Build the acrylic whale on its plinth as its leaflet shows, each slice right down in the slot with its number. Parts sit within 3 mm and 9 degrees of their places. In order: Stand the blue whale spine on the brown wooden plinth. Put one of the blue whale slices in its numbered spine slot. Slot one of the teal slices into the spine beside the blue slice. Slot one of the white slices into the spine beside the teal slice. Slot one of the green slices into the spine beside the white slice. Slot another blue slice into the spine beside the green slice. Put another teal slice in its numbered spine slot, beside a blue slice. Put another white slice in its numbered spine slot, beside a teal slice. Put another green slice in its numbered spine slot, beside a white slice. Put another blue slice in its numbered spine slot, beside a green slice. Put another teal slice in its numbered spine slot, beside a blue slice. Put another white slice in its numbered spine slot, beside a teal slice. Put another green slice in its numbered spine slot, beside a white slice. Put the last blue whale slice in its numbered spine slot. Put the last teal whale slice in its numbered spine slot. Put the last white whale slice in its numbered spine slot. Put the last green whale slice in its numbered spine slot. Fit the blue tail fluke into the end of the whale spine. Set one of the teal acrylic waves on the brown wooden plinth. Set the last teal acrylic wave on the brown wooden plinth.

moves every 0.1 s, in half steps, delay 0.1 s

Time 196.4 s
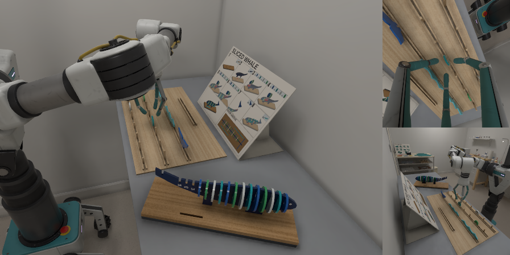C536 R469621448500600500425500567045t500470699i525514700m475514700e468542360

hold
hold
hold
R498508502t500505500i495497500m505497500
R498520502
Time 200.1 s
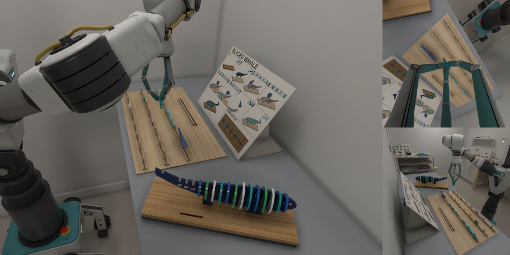C536 R482591416498600501438498578001t500494698i509504700m496501698e460535331

R556498357498524504500
R556498357498526504500
R556498357498526504500
R556498357498526502500
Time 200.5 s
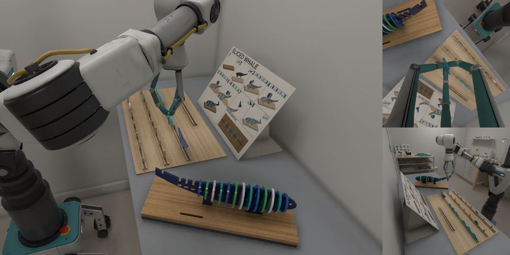C536 R491591395496600502448497586001t500494698i508504700m495501698e455539316

R556498359498524502500e461528423
R556500359498522502500
R554502359498520502500
R552510365498516502500
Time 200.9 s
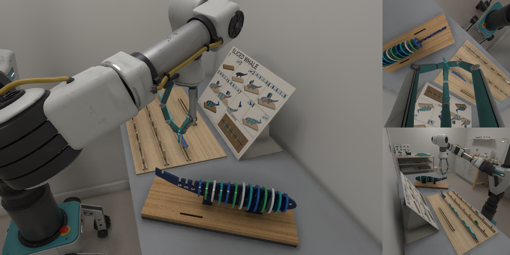C536 R500591373495600502459496591001t500494698i508505700m495501698e449543306

R548518375498512502500
R539528401
R527534426
R517530456
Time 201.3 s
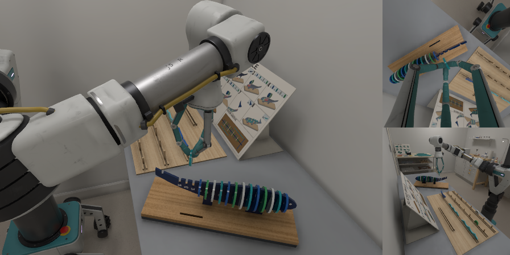C536 R507595356494600502464496593001t500494698i508505700m495501698e446548299

R506522478
R500512492
hold
hold
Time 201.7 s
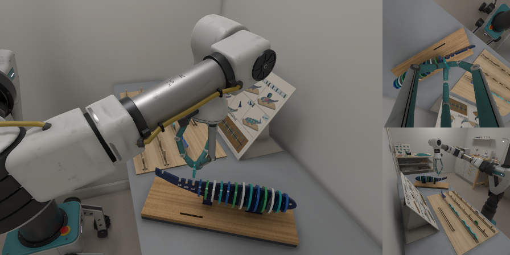C536 R508598353494600502464496593001t500494698i508505700m495501698e445549298

hold
R498498502
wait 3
R498510502502500502500
R498524504502500504500
R498538502
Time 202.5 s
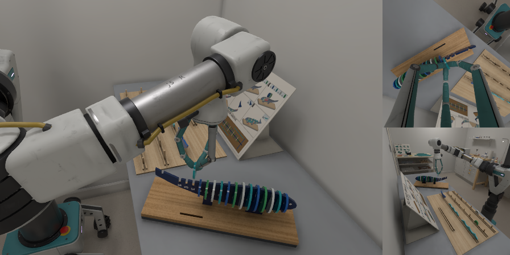C536 R508598353494600502464496593001t500494698i508505700m495501698e446550298

R498544502500500504500e500512496
R498544502
R496542502
R498534502
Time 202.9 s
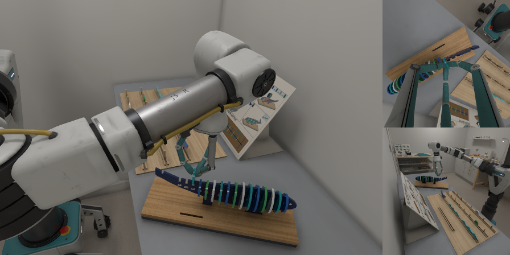C536 R508605353491600502464495593001t500494698i508505700m495501698e446551298

R498524502
R498514502
hold
hold
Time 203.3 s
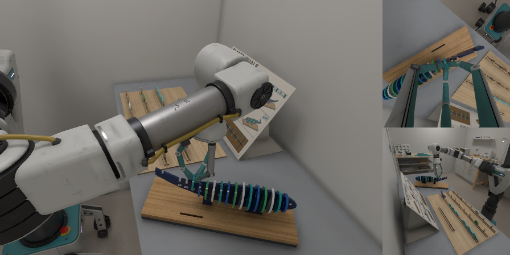C536 R508610354491600502464495593001t500494698i508505700m495501698e446553297

hold
hold
R496496500t500509497i486491494m512495495
R496494500t500503499i495497498m504498498
R496488500t500499500i501500500m499500500
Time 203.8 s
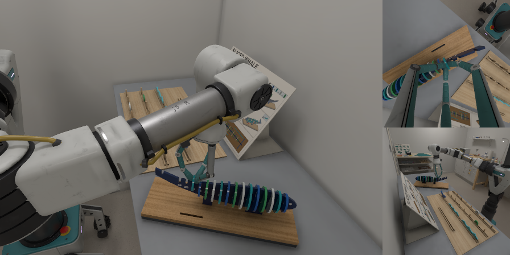C536 R508610354491600502464495593001t500494699i509505700m495501698e446553297

R498484502t500499500i501501500m499501500
R498482502t500498500i501501500m499501500
R498484502t500498500i501501500m498501500
R498488502t500494500i504502499m494504500
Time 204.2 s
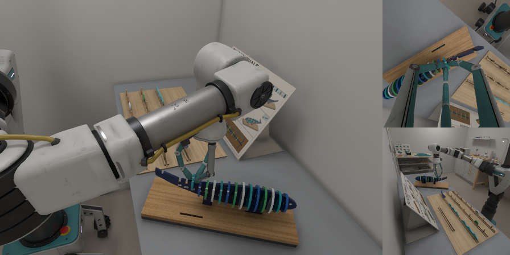C536 R508608353491600502464495593006t500491699i511506701m493502699e446552297

Ri503502499m494505500
hold
Rt500498501m498502501
Rm499501501
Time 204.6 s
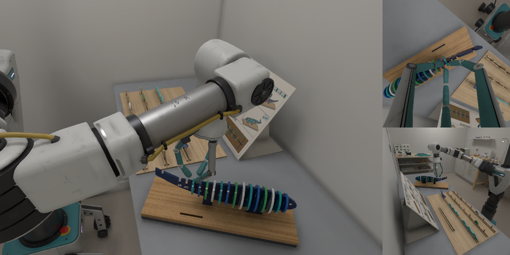C536 R508607353491600502464495593018t500485700i514508700m487507699e446552297

hold
R496494502t500497500i502501500m498502500
R496480502t500492500i507504500m493504500
R492464508t500487500i511506500m488507500
R482450526500498500500i509505500
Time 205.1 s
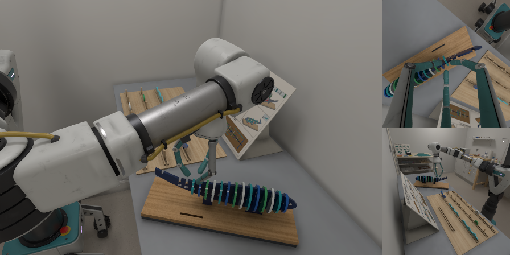C536 R508606354491600502464495593034t500476700i520512700m480511700e446552298

R469448552
R451454585500494498500
R436466611500492498500
R426478629500488498500e522476536
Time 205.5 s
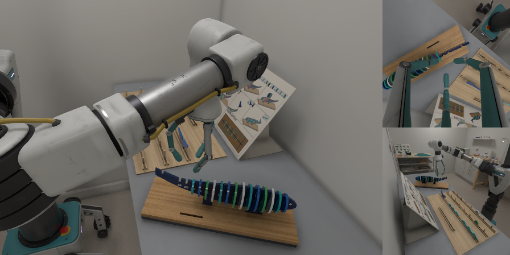C536 R503599363492600502462495592046t500471700i525515700m474515700e447548301

R420488637500486498500e525476542
R420494641502484498500e529472552
R418496641502484498500
R418498641502484496500
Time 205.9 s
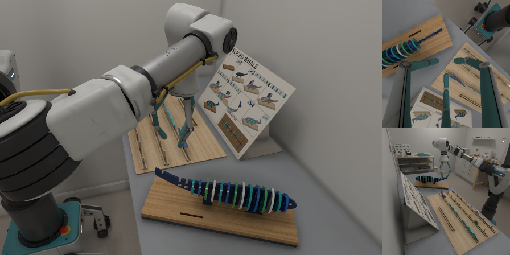C536 R492598384493600501455496589046t500471700i525515700m474515700e452544308

R416498641502484496500
R418498641502482496500
R418498641502482498500e535470590
R418498641502482498500e533468600
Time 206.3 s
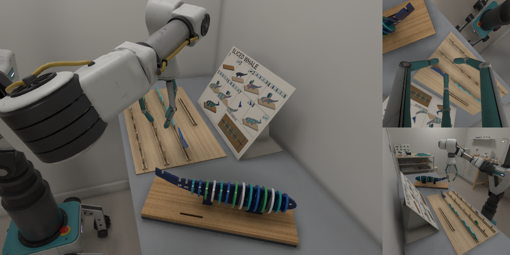C536 R480598405495600501447497585046t500471700i525515700m474515700e457539321

R418498643500482498500e529464606
R418498641500482498500
R418496641502482496500
R418496641502482496500
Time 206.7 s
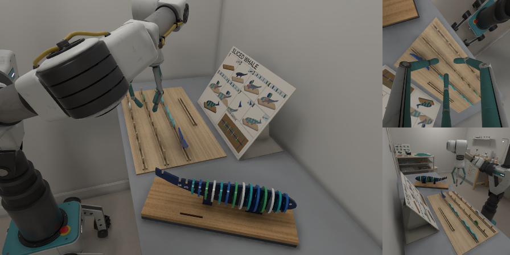C536 R468598426497600500439498580046t500471700i525515700m474515700e461533338

R418498641502482496500
R418498641500482498500
R418500641500482498500
R418504641500484498500
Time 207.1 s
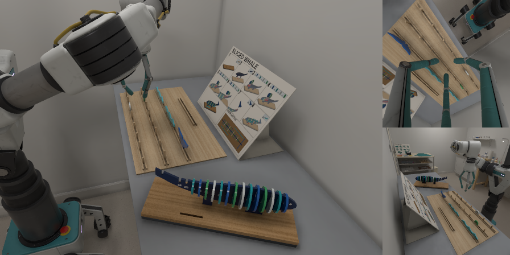C536 R456598447498600500432499573046t500471700i525515700m474515700e463530359

R418514639502484496500
R424534629502486498500
R434554613502490498500e486514616
R449580587502492498500
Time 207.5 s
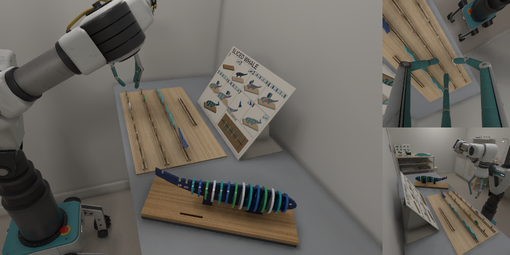C536 R445602467499600500427500568046t500471700i525515700m474515700e461529379

R465598562
R478600534
R488588516
R494562506
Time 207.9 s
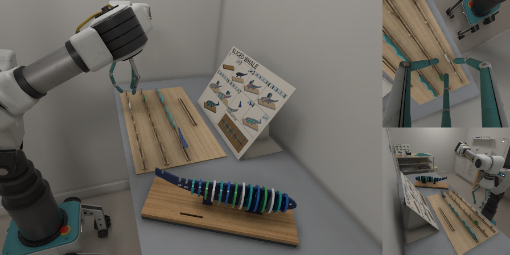C536 R441616475500600500425500567046t500471700i525515700m474515700e461534388

R496540502
R496522502
hold
hold
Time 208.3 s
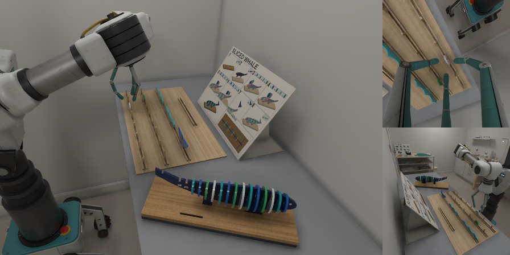C536 R441621475500600501425500567046t500471700i525515700m474515700e462537389

hold
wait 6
R498512500t500506500i495497500m505497500
R500526500
R500538500t500506500i495497500
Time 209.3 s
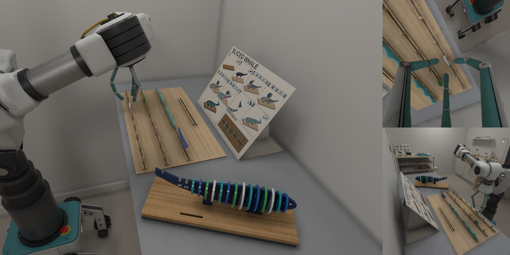C536 R441622475500600501425500567043t500472700i524514700m475514700e462537389

R498540502t500506500i495497500m505498500
R498532502t500506500i495497500m505498500
R496522502t500506500i495497500m504497500
R498512502t500506500i495497500m504497500
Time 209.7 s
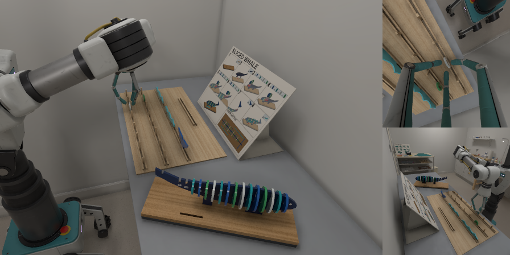C536 R441628475500600500425500567025t500482700i516509700m483510700e463540389

Rt500506500i495497500m504497500
Rt500506500i495497500m505498500
Rt500506500i495497500m505498500
Rt500506500i495497500m504498500
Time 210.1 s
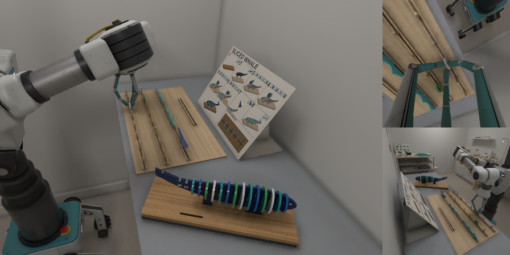C536 R441629475500600501425500567011t500490700i510506700m488507700e463541390

Rt500501500i499500500m504497500
Rt500500499m504497500
Rm505497500
Ri499499499m505497499
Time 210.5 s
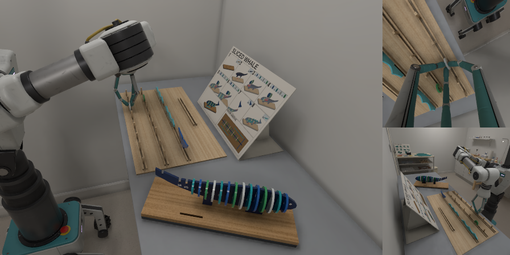C536 R441629475500600501425500567006t500492700i510506700m492504700e463541390

Rt500502500i497498499m502499499
Rt500506498i490494496m507497496
Rt500511496i484491494m513493494
R498496500t500513495i482490492m516491493
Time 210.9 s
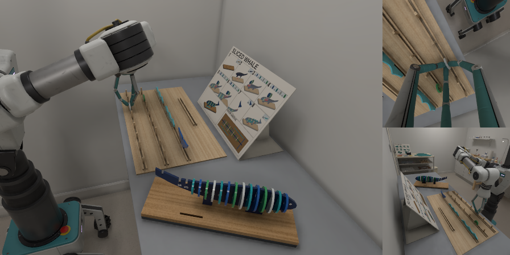C536 R441629475500600501425500567003t500493699i509505700m495502699e463541390

R498482500m516492493
R498460500
R498428502
R498398500
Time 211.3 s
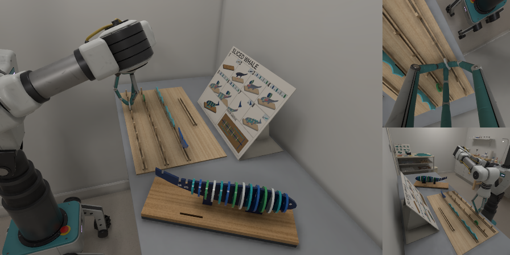C536 R441627475500600501425500567001t500494699i509505699m495502699e463540389

R500374494
R504362484498500500500
R514364466498502500500
R525376448
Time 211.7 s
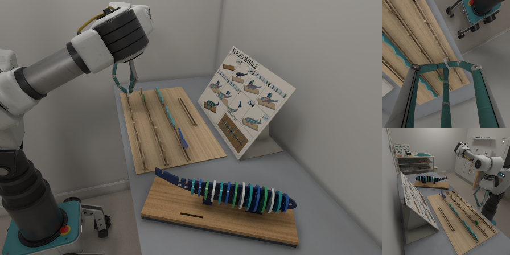C536 R442608473500600501425500567001t500494699i508505699m495502699e460531385

R537402423500506500500
R547428403500510502500i483489493
R558458385500514502500
R564478373500516502500e512506368
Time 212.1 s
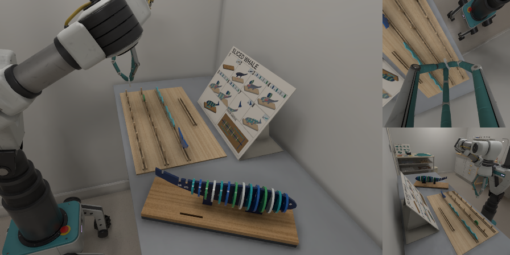C536 R448594462500600501428500569001t500494699i508505700m495502699e461526371

R566490367500516502500e508512364
R568496365498518502500
R568498365498518504500
R568500365498518504500
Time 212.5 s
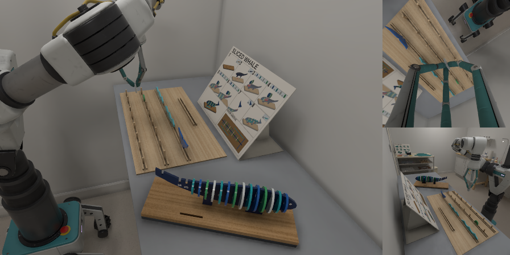C536 R458592442499600501434498575001t500494699i508505700m495502699e461528350

R568500365498520502500i484489493
R568498365498520502500
R566498365500520502500
R566498365500518502500e470534386
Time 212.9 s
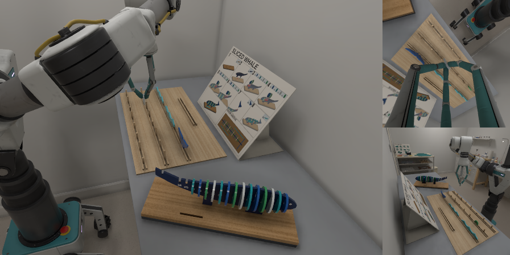C536 R468592424497600501441497581001t500494699i509505700m496502699e460532336

R568498365498518502500
R568498363498518502500
R568498365498518502500
R568498363498518502500
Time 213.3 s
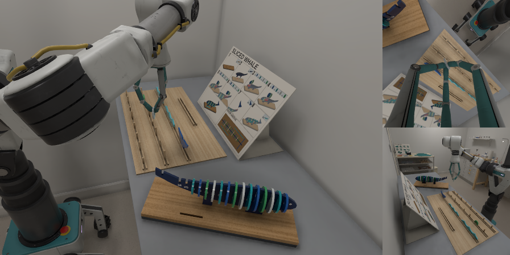C536 R478592404496600502449496586001t500494699i509505700m496502699e455537319

R568498365498518502500
R568498365498518502500e463534429
R568500365498516502500e463528437
R566502365498514502500
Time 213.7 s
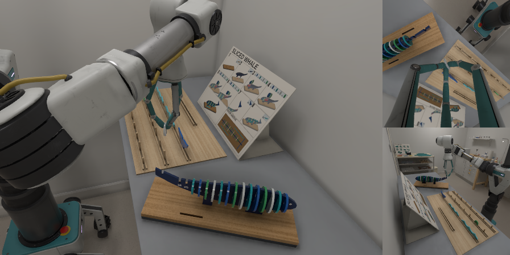C536 R490592381495600502458496591001t500494699i509505700m496502699e449544304

R564510371498510500500
R558518381
R545526405498504500500
R533532430
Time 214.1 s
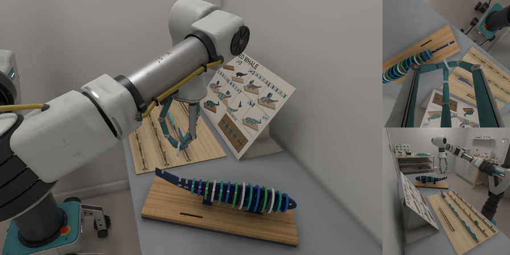C536 R500594361494600502463496593001t500494699i509505700m496501699e445548298

R519530460
R508524480
hold
R498506498
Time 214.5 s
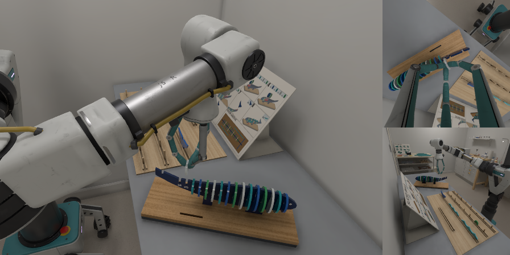C536 R504599354493600502464496593001t500494699i509505700m496502699e444551296

R498500502500500498500
hold
hold
hold
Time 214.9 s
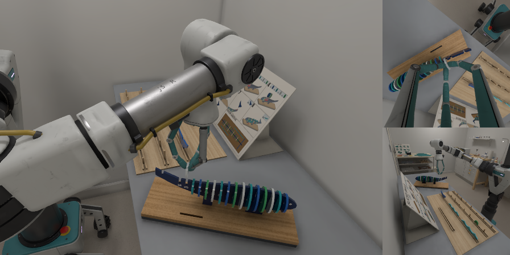C536 R504600354494600502464496593001t500494699i509505700m496502699e444551296

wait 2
R496510502
R496520502500498500500
R496534500
R496540500
R496540502
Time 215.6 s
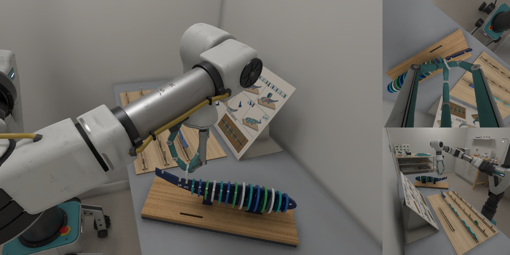C536 R504603354494600502463496593001t500494699i509505700m496502699e443553295

R496538502500500498500
R496528502
R498520502
R498510502
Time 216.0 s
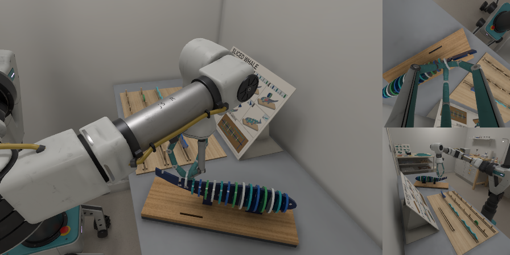C536 R504608354494600502463496593001t500494699i509505700m496502699e443554294

hold
hold
hold
hold
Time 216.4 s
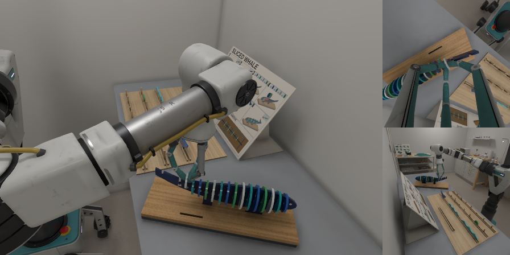C536 R504610354495600502463496593001t500494699i509505700m496502699e443555294

Rt500506498i492495497m508496497
R498494502t500499500i500500501m500500501
R498490500i501500500m499500500
R498484502t500498500i501500500m499501500e500494502
R496482502t500498500i501501499m498501499e498488502
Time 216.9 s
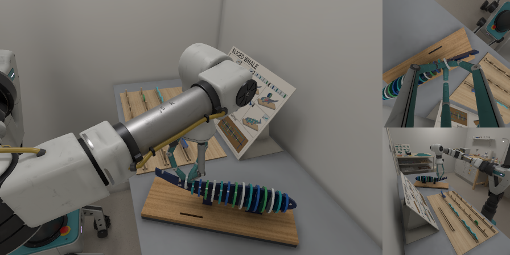C536 R504610354495600502463496593004t500492699i511506701m494502699e443555294

R496484502i502501499m498502499e502492504
R496488502t500494500i504503499m494504500e498494500
Ri503502500m494504501
Ri501500500m496503501
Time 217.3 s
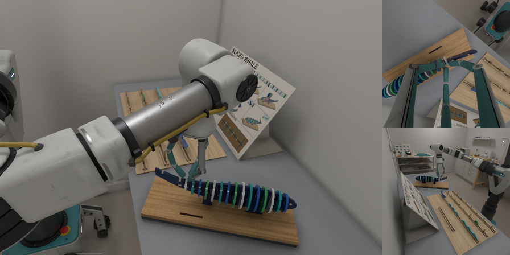C536 R504608354495600502463496593010t500489699i513507700m491504698e443553294

Rt500498500
Rm499501500
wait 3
R498480502t500494500i505503500m495504500
R496464508t500488500i510506500m490506500
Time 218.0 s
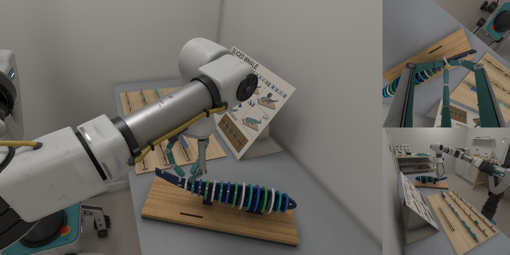C536 R504607354495600502463496593018t500484699i514508700m487507699e443553294

R488450530t500488500i511507500m489507500
R477446558500498500500m493504500
R465454592500496500500
R454466619500494500500
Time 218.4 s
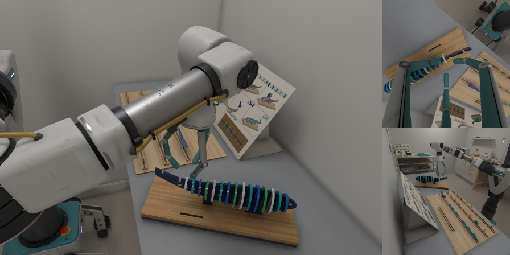C536 R502601358495600502463496593045t500471699i525515700m475515699e445550297

R448478639500490498500
R444490647500488498500e541470565
R442494651500486498500e543466575
R442496653500486498500
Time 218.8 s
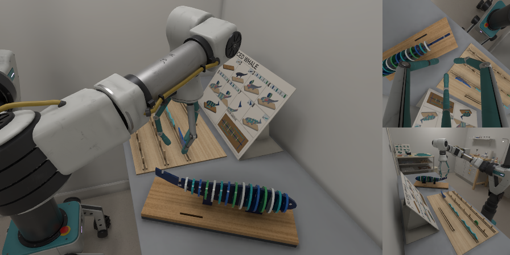C536 R495598378496600501458497591046t500471699i526515700m475515699e451545307

R442496653502484498500
R442498653502484498500
R442498653502484500500
R442498651502484500500e538472611
